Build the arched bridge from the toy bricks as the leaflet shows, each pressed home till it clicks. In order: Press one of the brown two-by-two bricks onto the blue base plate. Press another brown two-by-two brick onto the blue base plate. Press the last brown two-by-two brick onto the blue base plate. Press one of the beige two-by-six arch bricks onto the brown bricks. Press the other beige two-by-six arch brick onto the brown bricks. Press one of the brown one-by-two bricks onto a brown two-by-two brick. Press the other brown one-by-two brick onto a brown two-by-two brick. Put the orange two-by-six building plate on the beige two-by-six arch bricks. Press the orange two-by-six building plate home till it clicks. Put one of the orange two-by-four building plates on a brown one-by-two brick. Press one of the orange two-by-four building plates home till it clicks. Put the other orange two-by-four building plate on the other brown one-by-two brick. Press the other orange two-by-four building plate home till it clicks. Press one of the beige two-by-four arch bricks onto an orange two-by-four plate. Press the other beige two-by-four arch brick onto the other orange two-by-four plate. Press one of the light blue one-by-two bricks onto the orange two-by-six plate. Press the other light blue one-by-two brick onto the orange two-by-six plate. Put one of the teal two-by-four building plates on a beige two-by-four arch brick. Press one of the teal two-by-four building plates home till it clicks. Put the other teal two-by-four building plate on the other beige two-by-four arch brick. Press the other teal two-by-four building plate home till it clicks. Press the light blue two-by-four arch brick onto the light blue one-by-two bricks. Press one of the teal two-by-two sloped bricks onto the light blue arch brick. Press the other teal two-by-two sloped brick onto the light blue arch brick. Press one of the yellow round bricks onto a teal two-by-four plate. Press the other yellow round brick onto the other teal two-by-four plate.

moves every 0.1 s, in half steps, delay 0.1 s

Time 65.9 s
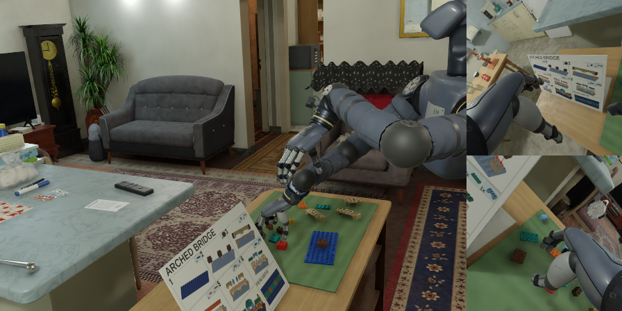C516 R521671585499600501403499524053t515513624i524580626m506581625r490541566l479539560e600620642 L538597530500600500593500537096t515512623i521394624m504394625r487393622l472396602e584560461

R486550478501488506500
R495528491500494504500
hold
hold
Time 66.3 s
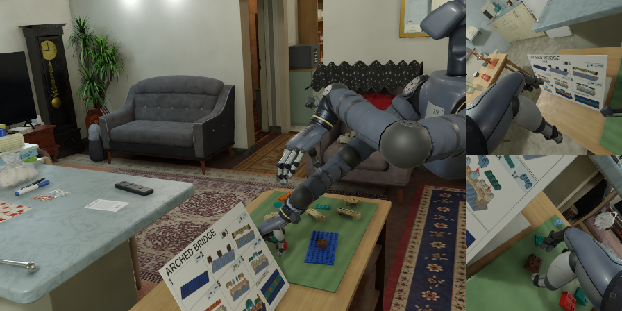C516 R517682579495600501401495515053t515513624i524580626m506581625r490541566l479539560e600622636 L538597530500600500593500537096t515512623i521394624m504394625r487393622l472396602e584560461

hold
R502482500e485484492
R505460505500502500500e482480502
R517444526498510496500
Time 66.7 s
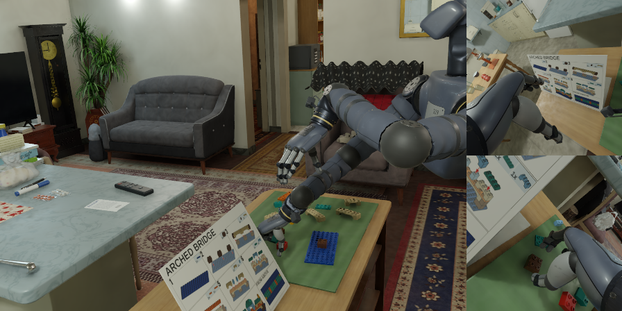C516 R517680579495600501401495515053t515513624i524580626m506581625r490541566l479539560e599621637 L538597530500600500593500537096t515512623i521394624m504394625r487393622l472396602e584560461

R531440548499518492500
R529438544499516492500
R521444529499512494500
R512466514
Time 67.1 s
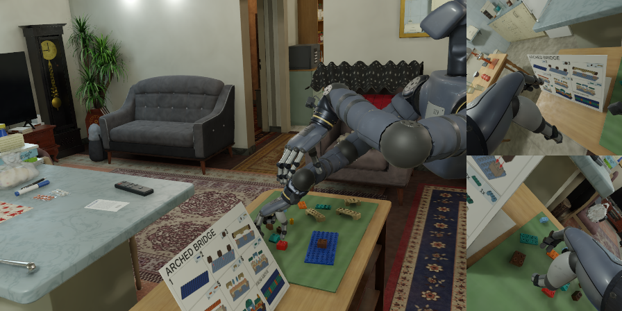C516 R521667587499600500403499524053t515513624i524580626m506581625r490541566l479539560e600619645 L538597530500600500593500537096t515512623i521394624m504394625r487393622l472396602e584560461

R505488505
hold
hold
R502524502
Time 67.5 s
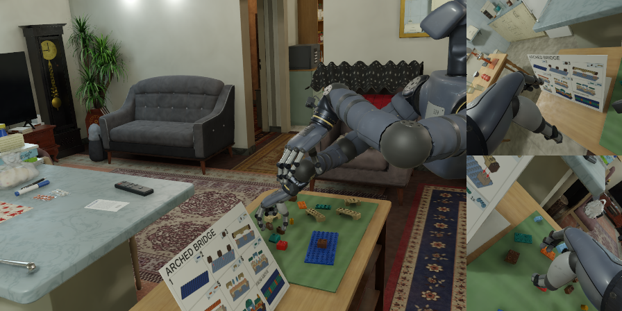C516 R523663588500600500404500527053t515513624i524580626m506581625r490541566l479539560e599618646 L538597530500600500593500537096t515512623i521394624m504394625r487393622l472396602e584560461

R500548496500498502500
R489564475502490504500e492508463
R475566455503482508500e482504446
R477558457501482508500
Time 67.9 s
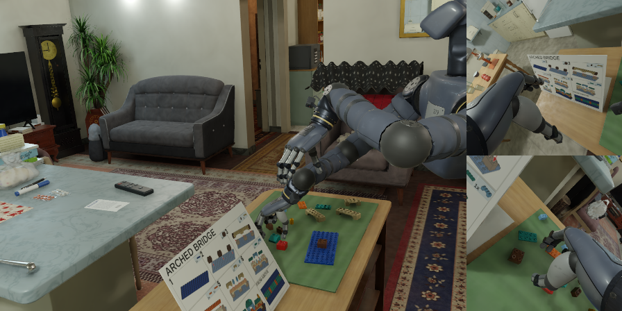C516 R521671586499600500403499524053t515513624i524580626m506581625r490541566l479539560e600620644 L538597530500600500593500537096t515512623i521394624m504394625r487393622l472396602e584560461

R487548472501488506500
R495528487
hold
hold
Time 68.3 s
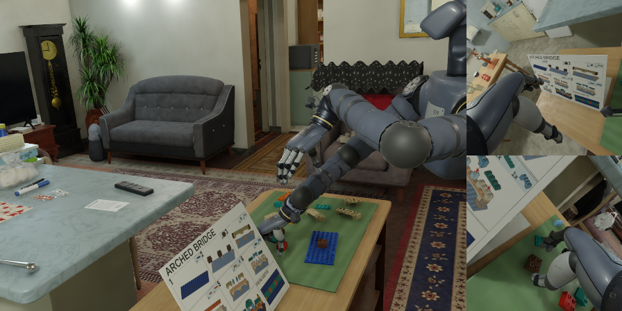C516 R517681579495600501401495515053t515513624i524580626m506581625r490541566l479539560e599621636 L538597530500600500593500537096t515512623i521394624m504394625r487393622l472396602e584560461

R504500500
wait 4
R504500500
hold
hold
R504480500
